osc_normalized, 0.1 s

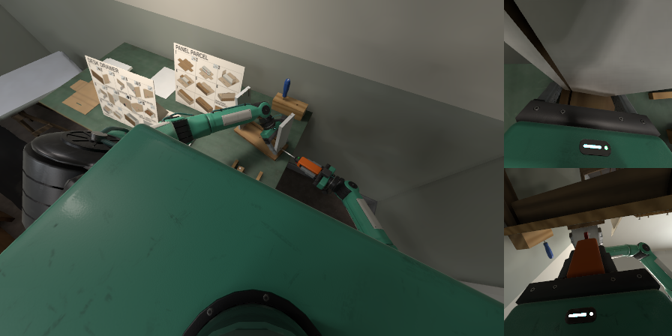R 544 -30 47, 20 98 -6, -98 20 0, 42. L 586 123 46, -13 -64 -76, -98 20 0, 90. Base. Head 28 65. Camera 108 29 774, 37 20 -91, 48 -88 0

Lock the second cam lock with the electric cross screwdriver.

[-0.003, 0.006, 0.000, 0.000, 0.000, 0.000, 0.41, 0.000, 0.000, 0.000, 0.000, 0.000, 0.000, -0.45, 0.000, 0.000, 0.000, 0.000, 0.000]
